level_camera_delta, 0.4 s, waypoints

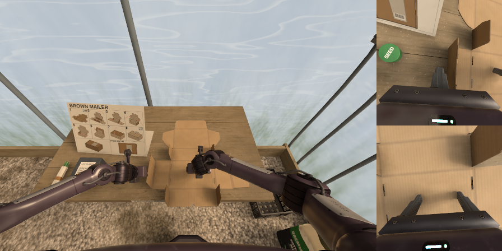R 52 793 357, 0 95 31, 100 0 1, 90. L -229 755 336, 15 89 43, 98 -17 1, 0. Base. Head 0 49. Camera 1625, 0 76 65, 100 0 0

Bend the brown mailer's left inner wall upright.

R500509500499500500501 L501504501500500500500 B500500500 E499500
